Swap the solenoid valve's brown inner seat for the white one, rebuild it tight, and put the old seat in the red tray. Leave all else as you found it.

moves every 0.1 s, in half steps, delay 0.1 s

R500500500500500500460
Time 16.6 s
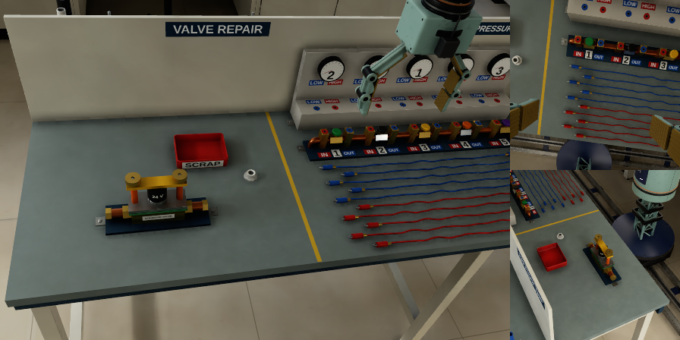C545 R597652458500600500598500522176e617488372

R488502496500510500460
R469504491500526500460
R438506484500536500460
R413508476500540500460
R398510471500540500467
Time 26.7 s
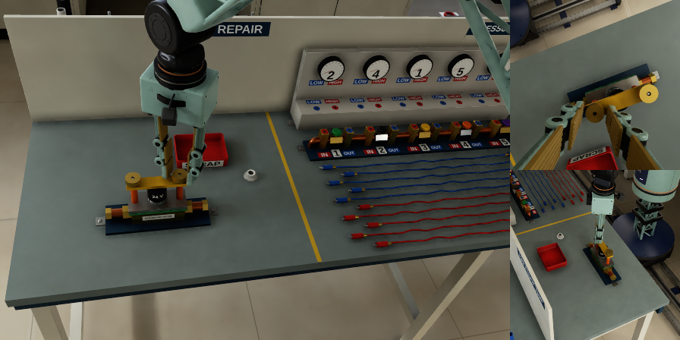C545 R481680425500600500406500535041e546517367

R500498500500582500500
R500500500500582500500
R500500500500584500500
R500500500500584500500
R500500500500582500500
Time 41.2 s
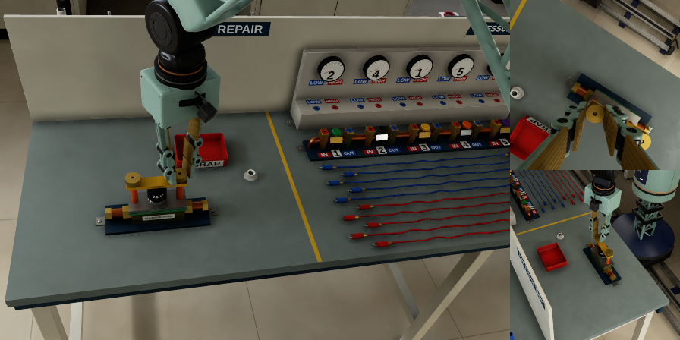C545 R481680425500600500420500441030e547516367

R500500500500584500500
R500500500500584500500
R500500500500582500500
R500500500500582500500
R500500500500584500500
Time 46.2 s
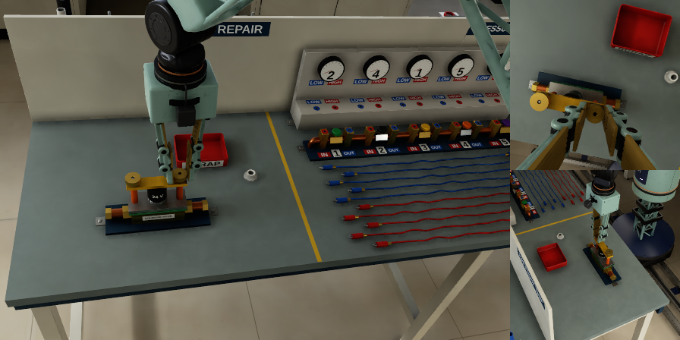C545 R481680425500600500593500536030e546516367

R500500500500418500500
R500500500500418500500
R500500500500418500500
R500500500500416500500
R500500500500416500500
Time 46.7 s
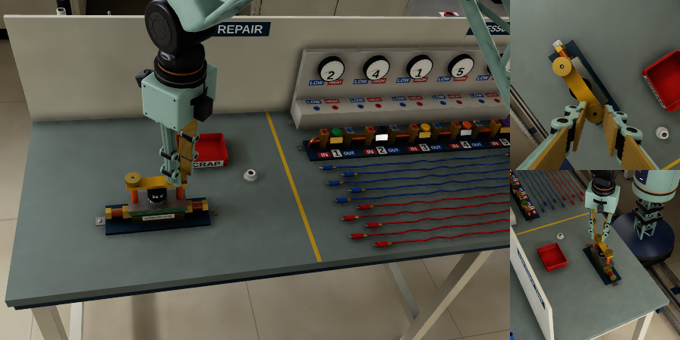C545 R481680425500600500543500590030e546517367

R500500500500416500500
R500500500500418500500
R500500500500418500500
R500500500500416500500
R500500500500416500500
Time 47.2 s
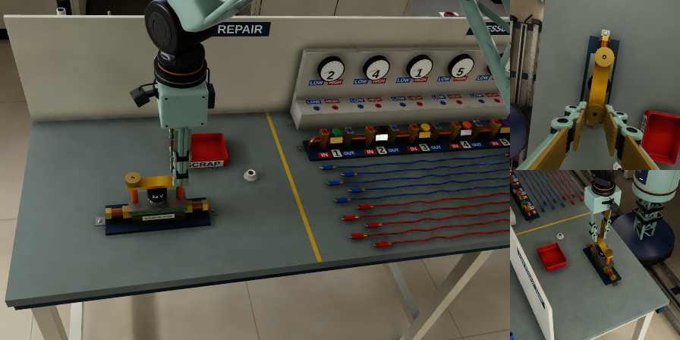C545 R481680425500600500469500595030e546516367

R500500500500418500500
R500500500500418500500
R500500500500418500500
R500500500500416500500
R500500500500416500500
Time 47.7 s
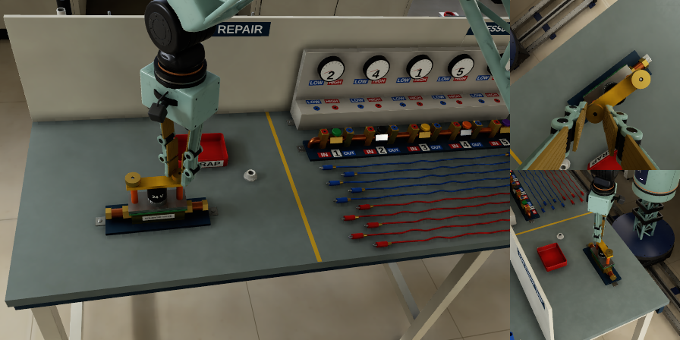C545 R481680425500600500412500548030e546516367

R500500500500418500500
R500500500500418500500
R500500500500416500500
R500500500500418500500
R500500500500424500500
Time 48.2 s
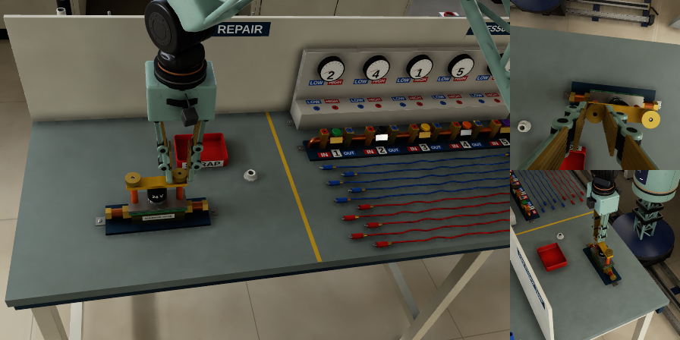C545 R481680425500600500404500474030e546516367

R500500500500450500500
hold
hold
hold
R500500500500534500511
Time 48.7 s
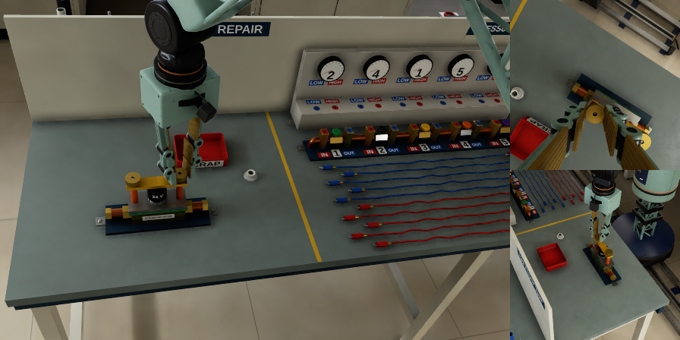C545 R481680425500600500420500441030e546516367

R500500500500568500500
R500500500500582500500
R500500500500584500500
R500500500500584500500
R500500500500582500500
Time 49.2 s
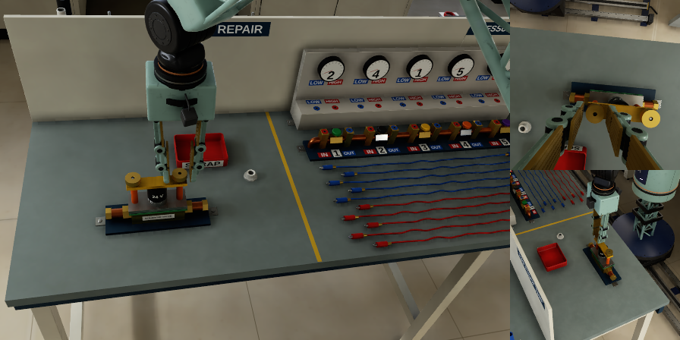C545 R481680425500600500400500490041e547516367

R500500500500582500500
R500500500500582500500
R500500500500582500500
R500500500500582500500
R498500501500584500500
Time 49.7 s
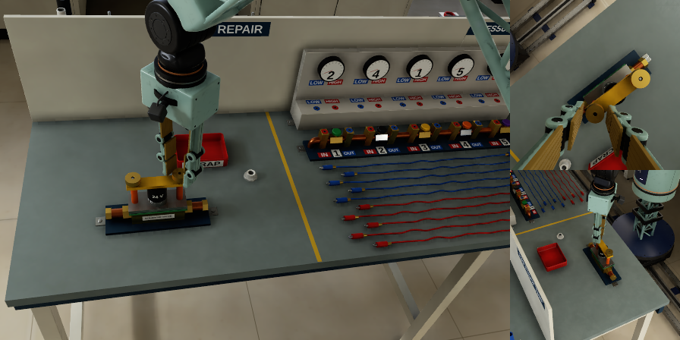C545 R481680425500600500421500561041e547516367

R498500501500584500500
R500500500500584500500
R502500499500582500500
R500500500500582500500
R500500500500582500500
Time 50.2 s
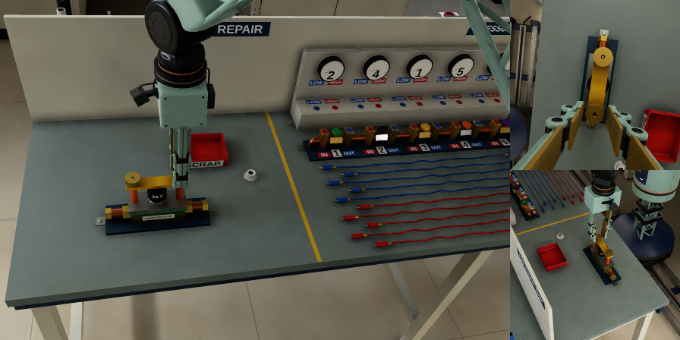C545 R481680425500600500485500599041e547516367

R500500500500582500500
R500500500500582500500
R500500500500582500500
R500500500500582500500
R500500500500584500500
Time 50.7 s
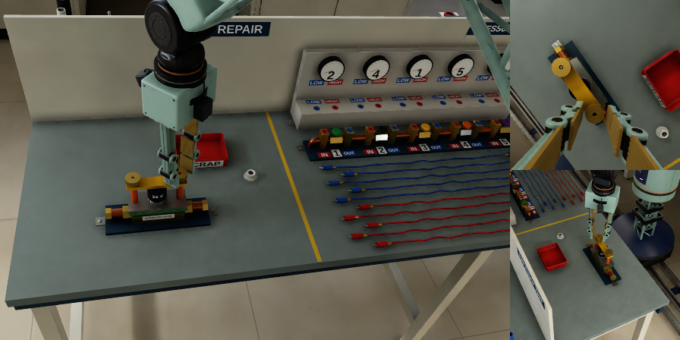C545 R481680425500600500557500582041e546516367

R500500500500584500500
R500500500500582500500
R500500500500582500500
R500500500500582500500
R500500500500582500500
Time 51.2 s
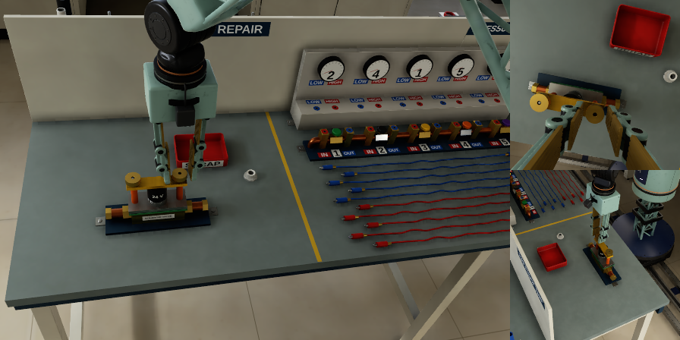C545 R481680425500600500598500520041e546516367

R500500500500582500500
R500500500500584500500
R500500500500584500500
R500500500500584500500
R500500500500582500500
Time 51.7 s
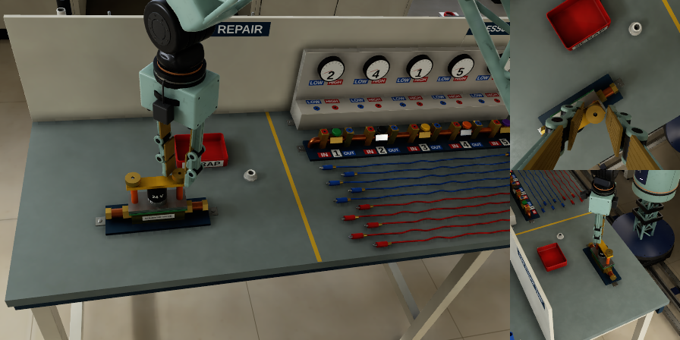C545 R481680425500600500585500447041e546517367

R500500500500582500500
R500500500500582500500
R500500500500582500500
R500500500500582500500
R500500500501572502460
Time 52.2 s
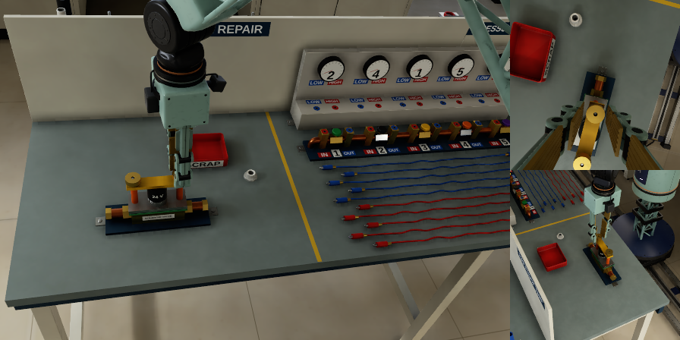C545 R481680425500600500525500403041e546517367

R500500500501516502500
R500500500500454500500
R500498500500420500500
R498498501500416500500
R500498500500416500500
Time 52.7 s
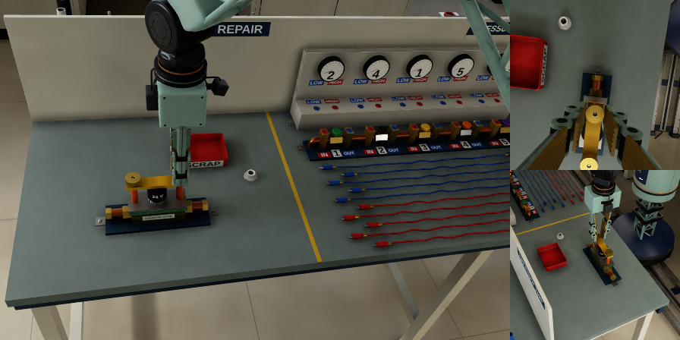C545 R481680425500600500527500404031e547516367

R500498500500416500500
R500498500500416500500
R500498500500418500500
R500498500500418500500
R500498500500418500500
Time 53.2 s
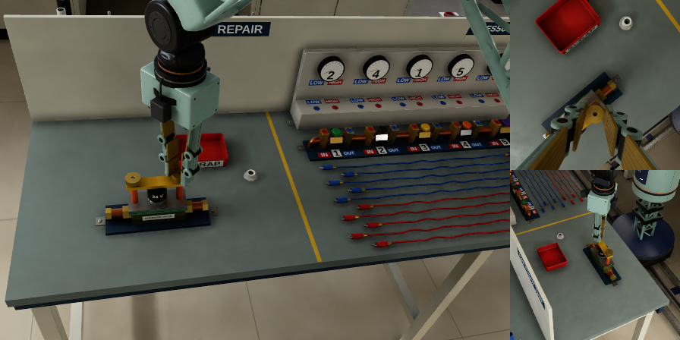C545 R481680425500600500586500449030e547516367

R500496500500416500500
R500496500500416500500
R500496500500418500500
R500496500501418502500
R500496500500416500500
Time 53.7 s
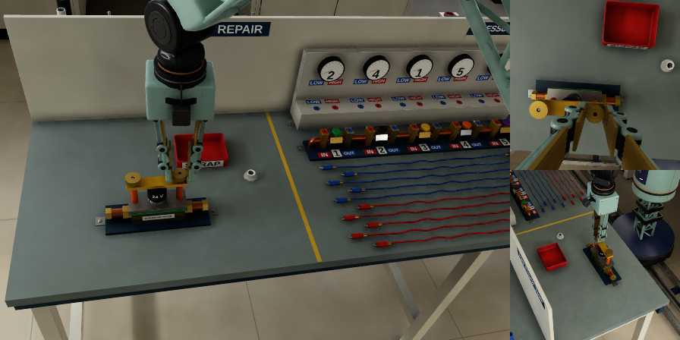C545 R481680425500600500598500522030e547517367

R500496500500416500500
R500496500500418500500
R500496500501418502500
R500494500500418500500
R500494500500418500500
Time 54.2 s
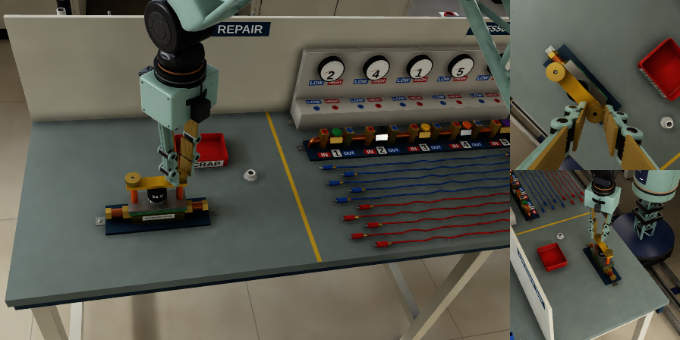C545 R481680425500600500556500583030e547516367

R500494500500416500500
R500494500500416500500
R500494500500418500500
R500494500500418500500
R500494500500416500500
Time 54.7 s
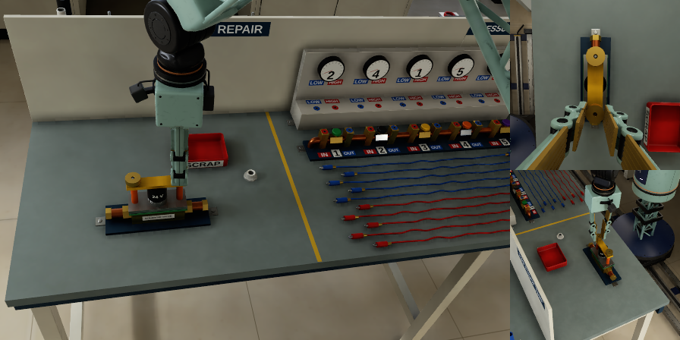C545 R481680425500600500484500599030e546516367

R500494500500416500500
R500492500500418500500
R500492500500418500500
R500492500500416500500
R500492500500416500500
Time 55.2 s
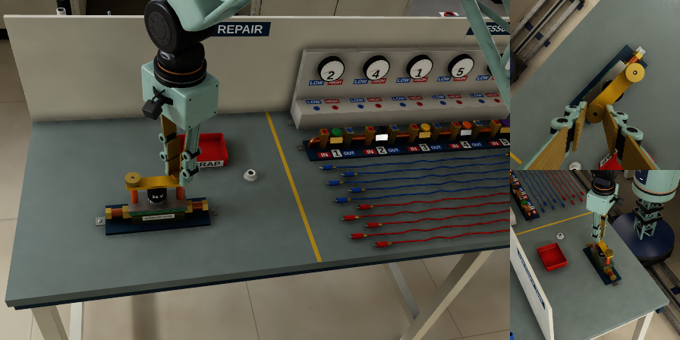C545 R481680425500600500420500561030e547516367

R500492500500418500500
R500492500500418500500
R500496500500418500500
R500502500500416500500
R500500500500416500500
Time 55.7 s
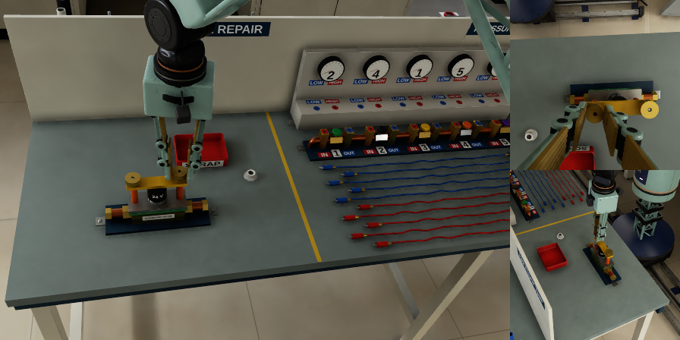C545 R481679425500600500401500489030e547516367

R500498500500424500500
R500500500500452500500
hold
hold
R500498500500500500500
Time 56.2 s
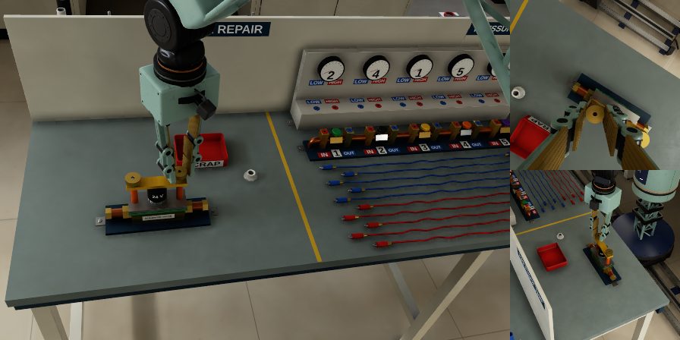C545 R480679425500600500420500441030e547516367

hold
R500498500500506500500
R500488500500532500500
R504474500500562500500
R519466505500578500500
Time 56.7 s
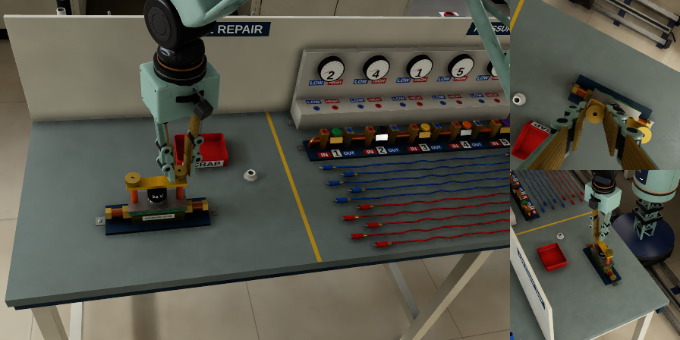C545 R481677425500600500411500453030e547515367

R540472511500580500500
R562492516498578501500
R574510518498578501500
R581526518499578498500
R580532519498580497500
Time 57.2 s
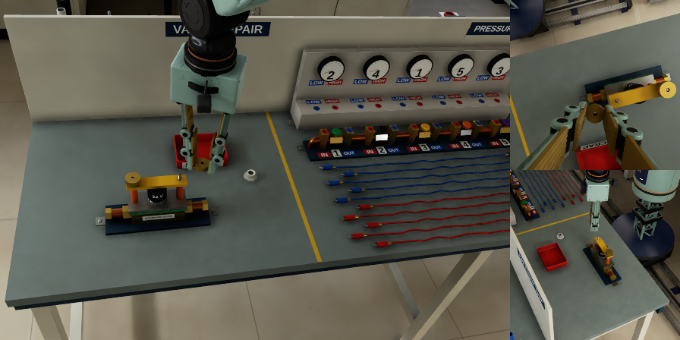C545 R494675429499600500403499524030e555510367

R575536520501580497500
R574542518501578497500
R573544516501578497500
R571546517501580497500
R569548517501580497500
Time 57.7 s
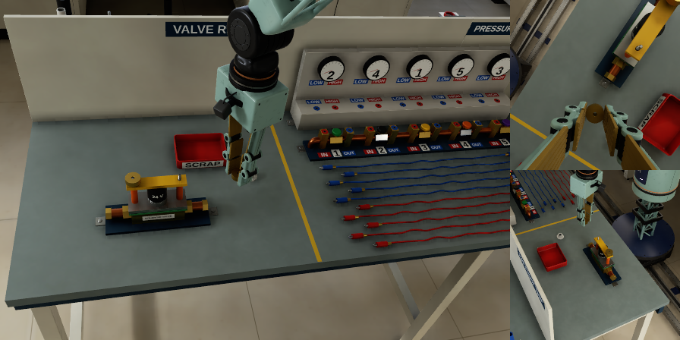C545 R514685433499600500444500583030e563510374

R568552515501578497500
R565556514499578498500
R560558515500580500500
R552560513501580497500
R544560511501578497500
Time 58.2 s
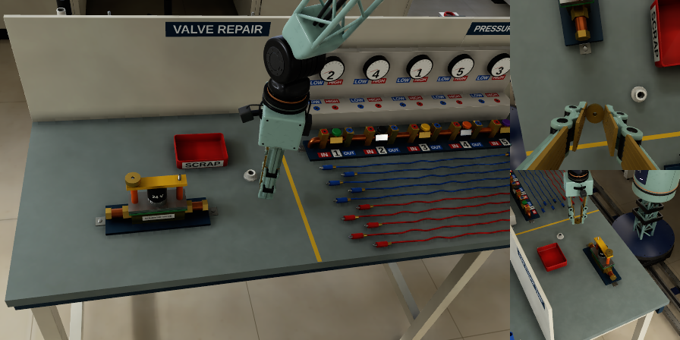C545 R531700437499600499513501599030e568515385

R527550507501578497500
R515538502502580499500
R504522500502580499500
R500514500502574499500
R500506500500546500500
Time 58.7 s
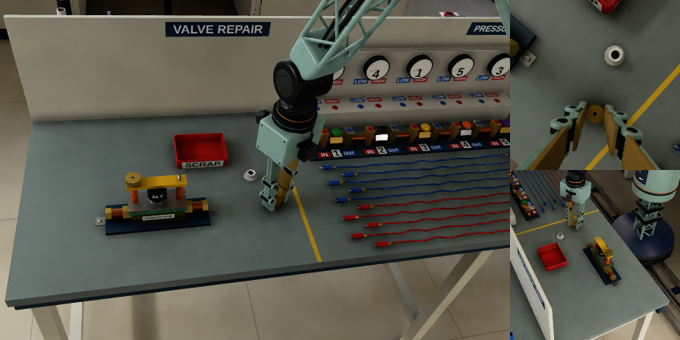C545 R536711439500600500575500566030e567522392

R500500500500518500500
R500500500
hold
R500500500500500500515
hold
hold
